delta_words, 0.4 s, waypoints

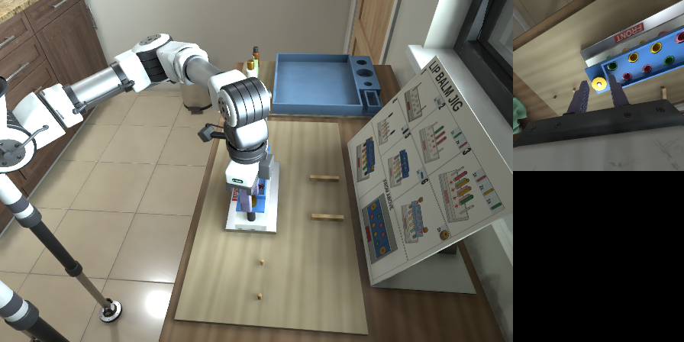R -26 508 438, 0 100 1, 28 -1 96, 36. Camera 612, -2 70 71, 100 3 0

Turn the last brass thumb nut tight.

R up 11 away 1 tipaway 0 open 1
